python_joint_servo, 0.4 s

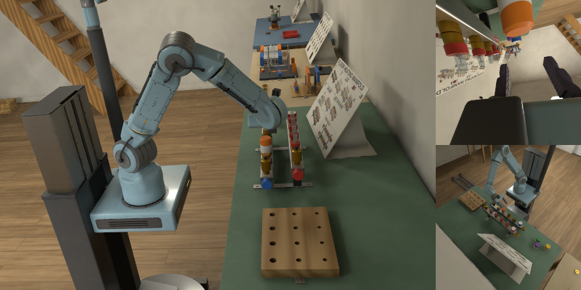R joints 27 30 31 113 35 64 37, 514 131 1011, -1 83 -56, -100 0 2, 54. Torso joints 488. Base. Camera 536 -1172 1591, -15 89 -44, 99 11 -11
arm.servo_j([0.471, 0.531, 0.546, 1.969, 0.614, 1.118, 0.639])
arm.gripper.move(0.054)
torso.move(0.488)
base.move(0.000, 0.000, 0.000)

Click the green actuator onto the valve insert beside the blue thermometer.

arm.servo_j([0.473, 0.525, 0.547, 1.967, 0.612, 1.125, 0.640])
